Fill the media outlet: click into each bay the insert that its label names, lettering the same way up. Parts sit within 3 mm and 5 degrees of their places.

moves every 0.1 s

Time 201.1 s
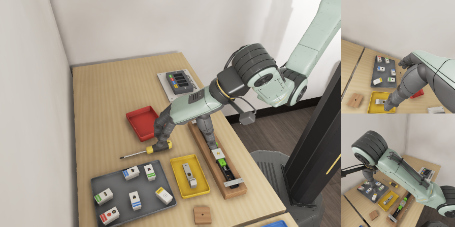C543 R512627360500600500401500511115t519487648i527625649m505626650r484626645e592620411

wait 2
Ri501500500m501500500r500488501
Ri502500500m502500500r500451492
Ri503500500m502500500r502430465
Rm502500500r503440438
Rr504471444
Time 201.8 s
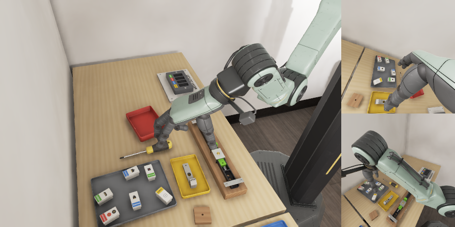C543 R512627360500600500401500511115t519487648i530625649m507626650r485554611e592620411

hold
Rr500500491
Ri500499500r500500498
R499502500500499500500t500504501i500494501m500496500
R497505499500498500500t500507501i500491501m500493500
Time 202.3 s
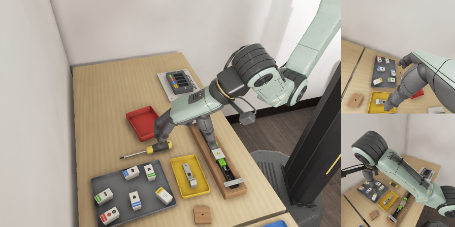C543 R512627360500600500401500511115t519487647i530624649m508626650r487548580e592620412

R493514498500494500500t500510501i500489500m500490500
R487525496500488500500t500510500i500489500m500489500
R480537494500482501500t500510500i500490500m500489500
R474546492499478501500t500511500i500490500m500489500
R472552492499476501500t500511500i500489500m500489500
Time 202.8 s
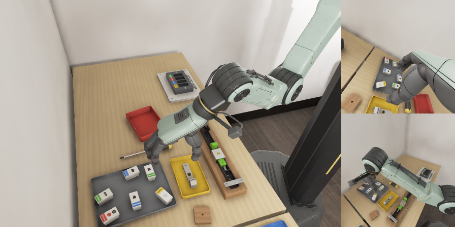C543 R503644357500600501401500484084t520504649i530605650m508608650r487548580e591623417

R472553491499475502500t500511500i500496500m500489500
R473551491498477502500t500504500i501496500m500495500
R475546492498479501500t500503500m500496500
R479538494498482501500t500503500i500497500m500498500r500500499
R485529496498487502500t501521498i499490499m500489498r500500497
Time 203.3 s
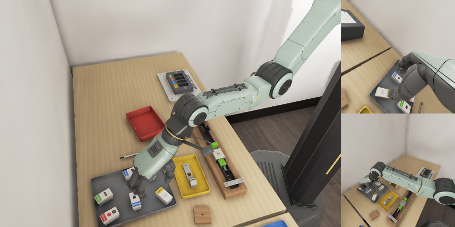C543 R489670353499600500416499446066t520513649i531598650m508598650r487548580e583620422

R492519498498493502500t500501500i500499500m500499500r499500500
R497511499499497501500t500497500r500500501
R499505499
hold
hold
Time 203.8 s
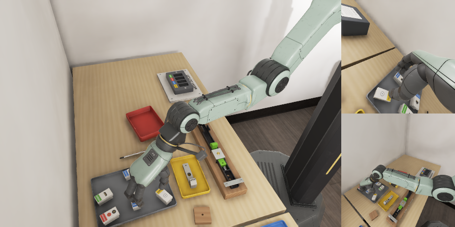C543 R487676352498600499420498440062t520515649i531597650m508597650r487548580e581618422

hold
B503500500
B513500500
B526500500
B539500501
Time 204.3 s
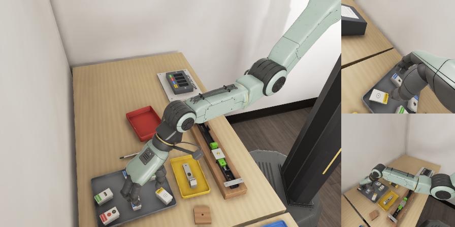C543 R484675352497600498420497440062t520515649i531597650m508597650r487548580e576618423

B547500501
B551500501
B549500501
B544500501
B536500501
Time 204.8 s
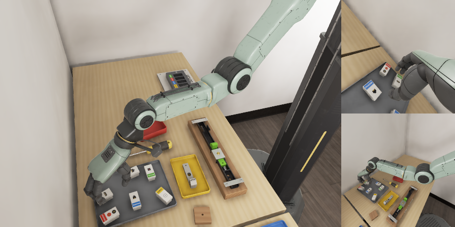C543 R456676355498600498420498440063t520515649i531597650m508597650r487548580e550618425

B525500500
B511500500
hold
hold
hold
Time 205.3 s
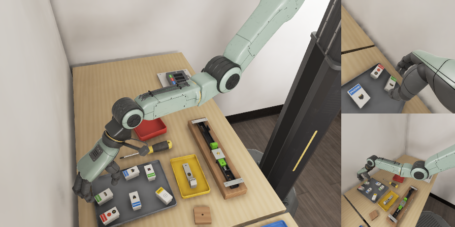C543 R450675355498600498420497440063t520515649i531597650m508597650r487548580e543618426

hold
hold
hold
hold
R500502501
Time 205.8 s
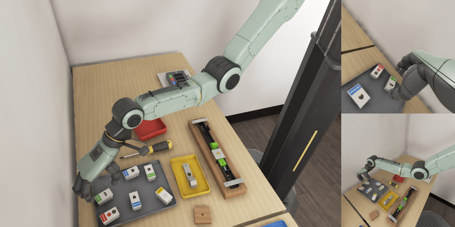C543 R450676355498600498420497440063t520515649i531597650m508597650r487548580e543618426

R498506501
R498511501
R498513501
R500514501
R500513500t500502500i500498500m500498500
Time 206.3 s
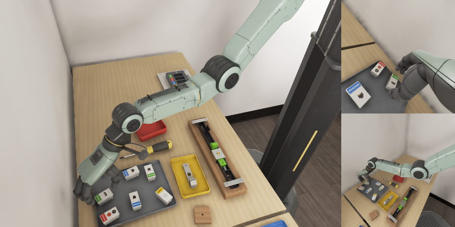C543 R449681356498600498420498440063t520515649i531597650m508597650r487548580e543618426

R500511500t500506500i500495500m500495500
R500508500t500509500i500491500m500491500
Rt500510500i500495500m500495500
Rt500504500i500495500m500495500
Rm500498499
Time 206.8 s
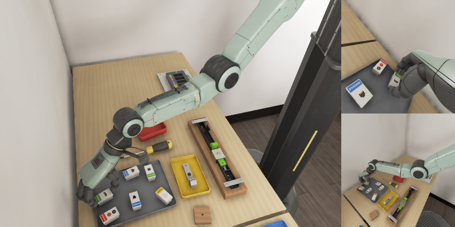C543 R449685356498600498420497440049t520522649i531590650m508590650r487548580e542617426

Rt501512498i499492499m500493498r500500497
Rt501523495i499489498m500489497r500500496
Rt502525494i499488497m500489497
Rt502526494i499486497m500487497r500500496
R500494500
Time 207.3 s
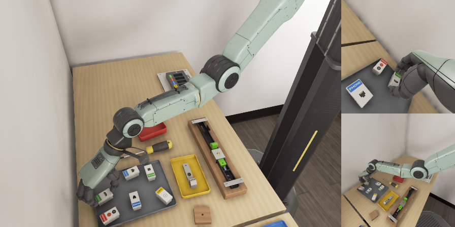C543 R449685356498600498420497440046t520523648i531589650m508589650r487548576e542617426

R500488501r500500497
R502481504r500501497
R504477509
R507478520500501500500m499487496r500501497
R511483533499502500500
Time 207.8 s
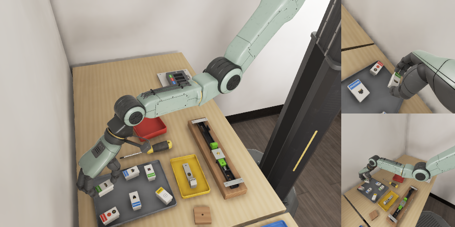C543 R450675360497600498420497440046t520523649i531588650m508589650r487549571e546622429

R516489545499503499500r500501497
R519494552499503499500
R521497558499503499500
R522498561499504499500r499502499
R523498563498504499500
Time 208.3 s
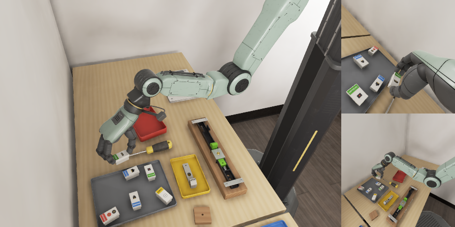C543 R461671388497600495416495446046t520523649i531588650m508589650r487551568e561636446

R523497563498503498500
R523497563499503498500
R523497563500504499500
R523498563499504499500
R523498563499504499500
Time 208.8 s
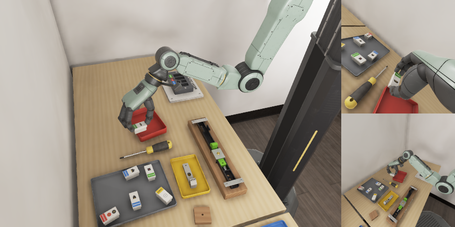C543 R472669419497600492413494451046t520523649i531588650m508589650r486552567e578644461

R523500563499504499500
R523501563499504499500
R523502563499504499500
R523502563499504499500
R522503563499504499500
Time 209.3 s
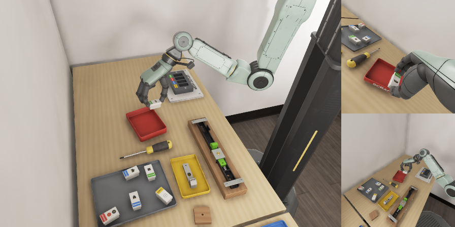C543 R486669456497599489409492458046t520523649i531588650m508589650r486552567e592647467

R522504562499503499500
R522505561499503498500
R522505560499504499500
R522505561499504499500
R522505562499504499500
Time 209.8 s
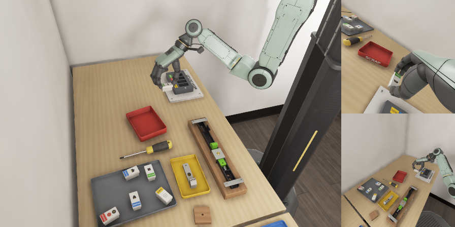C543 R499671489497599485407491465046t520523649i531588650m508589650r486552567e595647470

R522504563500504499500
R522504563500504499500
R521503558499503499500
R518502549499503499500
R512501535
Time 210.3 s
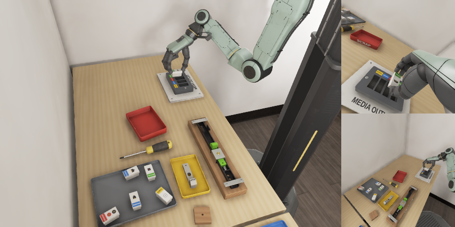C543 R510673520496598483405491471046t520523649i531588650m508589650r486552567e591646480

R506501519
R503501508
hold
hold
hold
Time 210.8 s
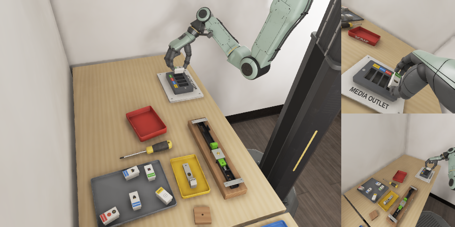C543 R512673525496599483405491471046t520523649i531588650m508589650r486552567e590645483

R499504501501501500500
R499507500502502500500
R500508499
R500507500
R500506501
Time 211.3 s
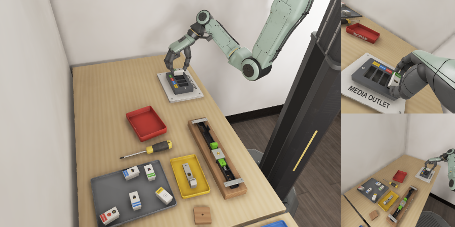C543 R511677526496599485404492473046t520523649i531588650m508589650r486552567e591645481

R501504501
R501502501501500500500t503526494i498486497
R501501500503500500500
R501501498506500499500
R500502496509500499500
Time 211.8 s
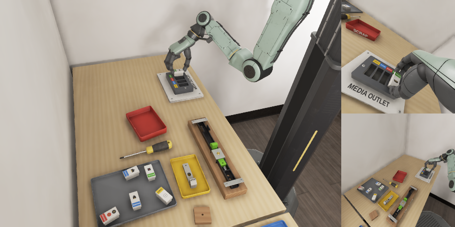C543 R512677526496599490404494473046t520523649i531589650m508589650r486552567e592646479

R500504496509500499500
R500505496507500499500
R499507498504500499500
R499507500
R500504500
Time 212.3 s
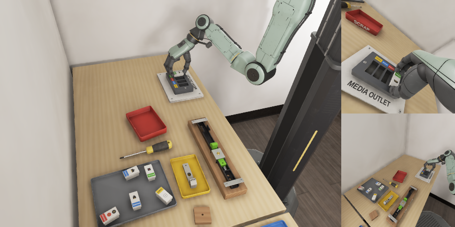C543 R511681525498600500404498472046t520523649i531588650m508588650r486552567e594646475

hold
hold
R500501500t501513498i499493499m500493499
Rt500501500i500499500m500499500
R500500500t500499500i500501500m500501500
R500498500
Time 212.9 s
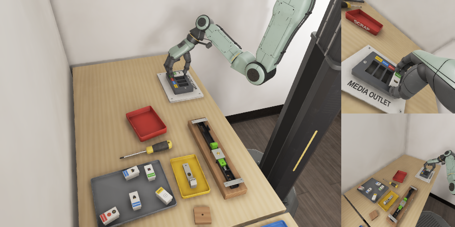C543 R511681525498600500404498472050t520521649i531590650m508590650r486552567e594646475

R500496500t500500499i500501500m500501500
R499495499t500499500i500501500m500501500
R496494498500500499500t500496500i500505500m500505500r500500501
R491494498t500494500i500506500m500506500r500498505
R485496496500500499500t500496500r500499506
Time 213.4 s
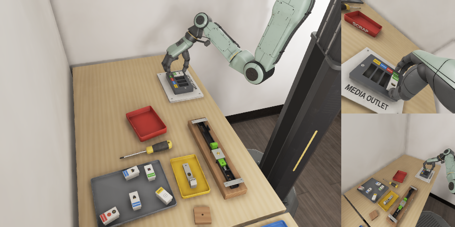C543 R509678524499600500404499472060t520517648i531595650m508595650r486551570e593646476

R482499495500500499500t499498500i500502500m500502500r500499506
R485501496500500499500r500499506
R490503497r501498505
R495507498r501498504
R499511500r500499503
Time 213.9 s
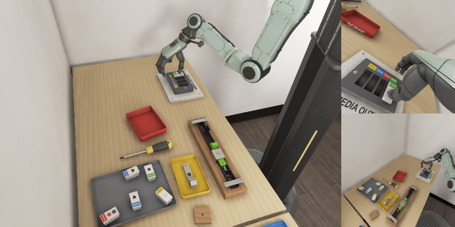C543 R503679522500600500404500472063t519514648i531596650m508596650r487549578e590646478

R501515500t500503500
R501518499r500500501
R500519499
Rt500503501
Rt500504501
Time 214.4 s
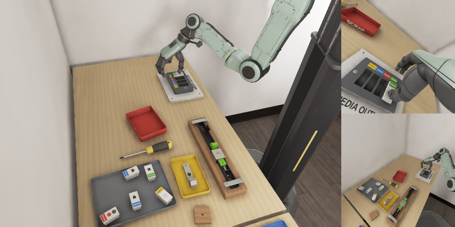C543 R503680522503600502404504473064t520514648i531596650m508596650r487548580e588645479

hold
R502516499i500498500m500498500
R502512499t499506501i500495500m500494500
R502505498t500509501i500491500m500491500
R500496494498501504500t500512501i500495500m500495500
